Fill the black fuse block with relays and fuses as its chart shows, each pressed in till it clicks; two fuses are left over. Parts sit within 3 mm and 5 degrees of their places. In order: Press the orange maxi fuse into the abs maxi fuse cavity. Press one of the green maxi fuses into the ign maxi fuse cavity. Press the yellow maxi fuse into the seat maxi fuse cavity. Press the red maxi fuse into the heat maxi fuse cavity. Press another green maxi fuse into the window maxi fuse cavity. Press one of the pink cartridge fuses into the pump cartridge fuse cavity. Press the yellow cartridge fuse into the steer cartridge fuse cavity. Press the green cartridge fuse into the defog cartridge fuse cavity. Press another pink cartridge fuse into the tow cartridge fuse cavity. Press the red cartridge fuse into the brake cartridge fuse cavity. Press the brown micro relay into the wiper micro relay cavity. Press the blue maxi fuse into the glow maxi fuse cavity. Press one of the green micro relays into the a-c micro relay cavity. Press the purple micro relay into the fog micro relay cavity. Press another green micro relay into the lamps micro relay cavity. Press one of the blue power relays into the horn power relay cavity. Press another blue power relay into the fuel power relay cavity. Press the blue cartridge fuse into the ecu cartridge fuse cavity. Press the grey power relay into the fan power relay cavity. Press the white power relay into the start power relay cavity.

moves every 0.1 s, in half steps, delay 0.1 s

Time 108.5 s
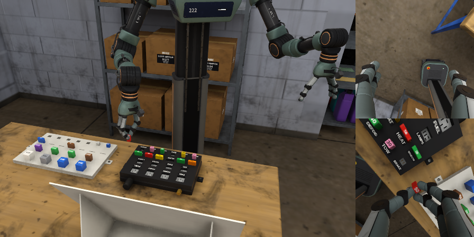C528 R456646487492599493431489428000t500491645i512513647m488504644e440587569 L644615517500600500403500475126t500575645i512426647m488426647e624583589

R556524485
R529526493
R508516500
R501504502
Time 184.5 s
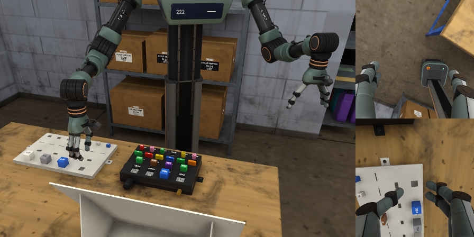C528 R414647459498600494474494404041t500470645i512529647m488528646e422578542 L626615498500600500402500481126t500575645i512426647m488426647e611583571

R418522520
R448526514
R473524508
R491516505
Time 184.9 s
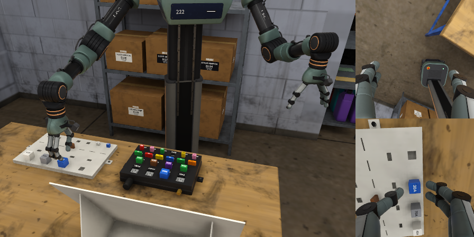C528 R396652463498600494474494404041t500470645i512529647m488528646e416573542 L626615498500600500402500481126t500575645i512426647m488426647e611583571

hold
hold
hold
hold
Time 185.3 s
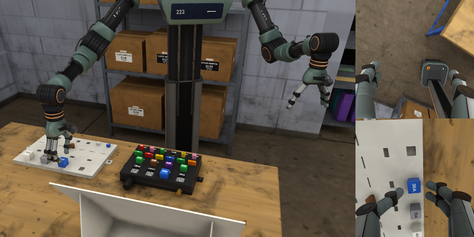C528 R395654464498600494474494404041t500470645i512529647m488528646e416573541 L626615497500600500402500481126t500575645i512426647m488426647e611583571

hold
R501514502t500504501i500495500m500496501
R502528501
R502522501t500504500i500494500m500495500
